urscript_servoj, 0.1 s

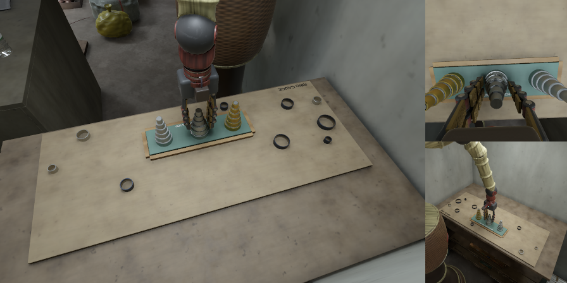R joints -22 28 44 88 0 20 -25, 513 196 82, 0 0 -100, 73 -68 0, 53. Torso joints 415. Camera 887 446 635, -50 -27 -83, -51 86 3
servoj([-0.3845, 0.4862, 0.7648, 1.5310, 0.0004, 0.3528, -0.4362])
rq_move(152)
set_torso([0.415])

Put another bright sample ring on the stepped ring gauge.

servoj([-0.3835, 0.4513, 0.7558, 1.5523, 0.0005, 0.3746, -0.4372])
